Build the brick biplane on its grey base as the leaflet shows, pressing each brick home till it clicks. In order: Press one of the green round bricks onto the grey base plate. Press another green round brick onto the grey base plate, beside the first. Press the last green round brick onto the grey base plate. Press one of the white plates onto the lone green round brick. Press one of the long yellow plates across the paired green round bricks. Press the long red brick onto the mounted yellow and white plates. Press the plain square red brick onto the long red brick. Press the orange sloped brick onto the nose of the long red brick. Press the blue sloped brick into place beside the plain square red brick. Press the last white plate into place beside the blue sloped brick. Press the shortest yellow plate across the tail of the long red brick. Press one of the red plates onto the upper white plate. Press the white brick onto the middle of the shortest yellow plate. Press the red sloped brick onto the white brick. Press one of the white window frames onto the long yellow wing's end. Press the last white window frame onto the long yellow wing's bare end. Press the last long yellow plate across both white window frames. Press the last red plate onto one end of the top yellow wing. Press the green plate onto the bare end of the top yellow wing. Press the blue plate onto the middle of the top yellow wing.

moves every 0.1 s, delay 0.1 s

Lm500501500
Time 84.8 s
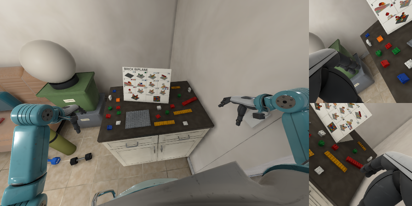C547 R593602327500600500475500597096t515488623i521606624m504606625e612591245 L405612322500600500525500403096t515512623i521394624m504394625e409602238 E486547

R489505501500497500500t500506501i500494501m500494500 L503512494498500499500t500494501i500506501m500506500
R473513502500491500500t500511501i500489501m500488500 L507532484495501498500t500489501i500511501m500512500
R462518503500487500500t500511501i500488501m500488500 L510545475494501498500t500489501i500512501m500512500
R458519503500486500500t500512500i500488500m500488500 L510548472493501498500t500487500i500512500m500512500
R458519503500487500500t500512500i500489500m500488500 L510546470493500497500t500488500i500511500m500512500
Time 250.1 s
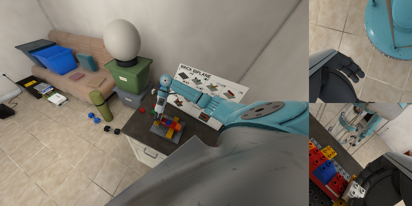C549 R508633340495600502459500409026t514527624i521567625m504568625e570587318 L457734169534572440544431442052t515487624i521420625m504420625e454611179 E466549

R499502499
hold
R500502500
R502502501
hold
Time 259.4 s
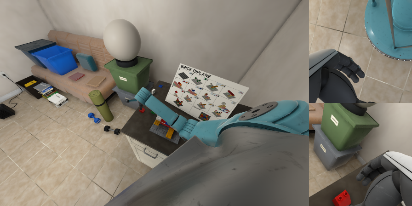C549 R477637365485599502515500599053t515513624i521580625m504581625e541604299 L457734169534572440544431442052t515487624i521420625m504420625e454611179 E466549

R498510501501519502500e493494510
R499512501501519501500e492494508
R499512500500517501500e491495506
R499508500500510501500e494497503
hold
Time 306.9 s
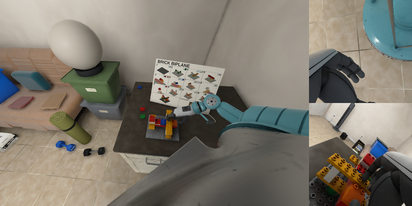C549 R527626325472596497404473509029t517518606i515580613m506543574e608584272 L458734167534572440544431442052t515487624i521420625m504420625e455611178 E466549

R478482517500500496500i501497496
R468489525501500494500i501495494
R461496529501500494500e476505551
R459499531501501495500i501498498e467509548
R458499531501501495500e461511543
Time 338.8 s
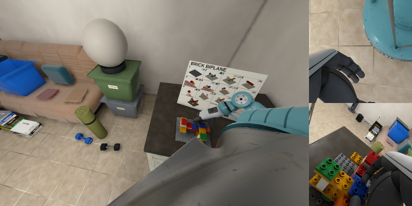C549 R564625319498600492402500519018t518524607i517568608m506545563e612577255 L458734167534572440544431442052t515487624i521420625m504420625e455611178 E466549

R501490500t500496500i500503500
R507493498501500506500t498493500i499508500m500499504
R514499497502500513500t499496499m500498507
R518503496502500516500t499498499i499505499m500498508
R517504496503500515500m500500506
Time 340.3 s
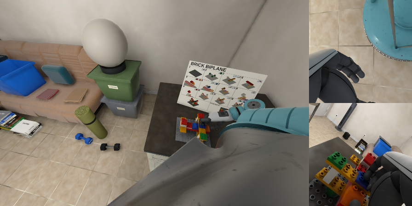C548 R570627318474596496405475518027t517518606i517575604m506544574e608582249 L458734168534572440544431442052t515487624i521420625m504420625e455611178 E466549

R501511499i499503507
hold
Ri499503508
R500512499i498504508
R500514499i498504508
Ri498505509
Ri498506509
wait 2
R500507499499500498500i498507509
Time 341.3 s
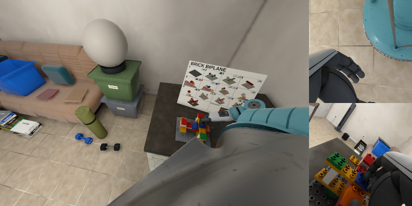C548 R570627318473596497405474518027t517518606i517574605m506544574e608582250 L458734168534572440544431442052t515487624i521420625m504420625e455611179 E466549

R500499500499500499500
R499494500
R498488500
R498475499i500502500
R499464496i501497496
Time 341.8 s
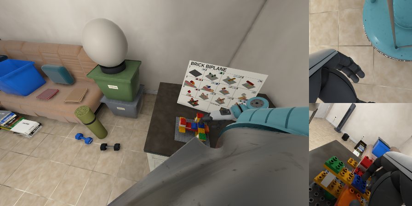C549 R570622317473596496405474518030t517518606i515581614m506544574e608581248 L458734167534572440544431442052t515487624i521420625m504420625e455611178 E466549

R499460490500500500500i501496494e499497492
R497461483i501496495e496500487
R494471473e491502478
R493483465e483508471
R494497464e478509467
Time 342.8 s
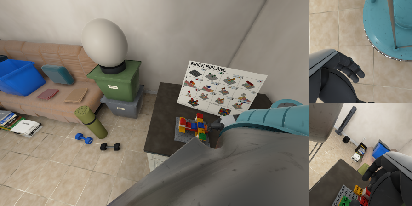C549 R566606298473596496405474518028t517518606i516576608m506544574e600581231 L457734167534572440544431442052t515487624i521420625m504420625e455611179 E466549

hold
hold
hold
hold
hold
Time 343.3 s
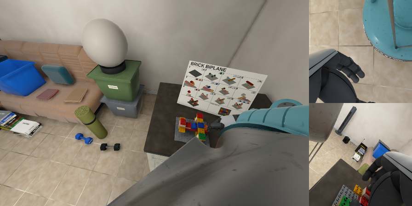C549 R566606298473596496405474518028t517518606i516576608m506544574e600581231 L457734167534572440544431442052t515487624i521420625m504420625e455611179 E466549

hold
hold
hold
hold
hold
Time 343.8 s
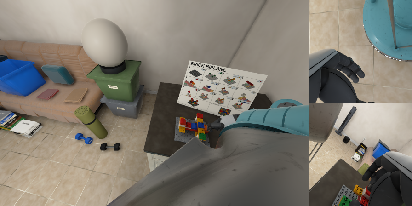C549 R566606298473596496405474518028t517518606i516576608m506544574e600581231 L458734167534572440544431442052t515487624i521420625m504420625e455611179 E466549

done
